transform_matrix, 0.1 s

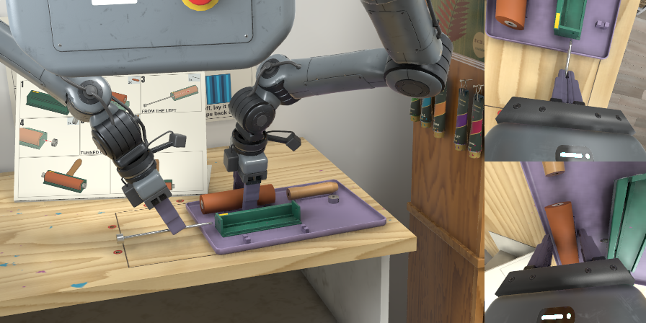R 495 -105 872, 33 9 -94, -90 -26 -34, 52. L 348 28 879, 12 -42 -90, -96 -28 0, 4. Base. Camera -947 -81 1444, 94 -1 -33, -3 -100 -4
right matrix: 0.278 -0.903 0.327 0.495 -0.960 -0.262 0.093 -0.105 0.002 -0.340 -0.940 0.872; gripper: 0.052
left matrix: 0.251 -0.960 0.124 0.348 -0.863 -0.280 -0.420 0.028 0.438 -0.002 -0.899 0.879; gripper: 0.004
base: 0.000 0.000 0.000

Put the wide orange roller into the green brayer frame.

right matrix: 0.277 -0.903 0.327 0.495 -0.961 -0.262 0.093 -0.105 0.002 -0.340 -0.940 0.872; gripper: 0.034
left gripper: 0.000
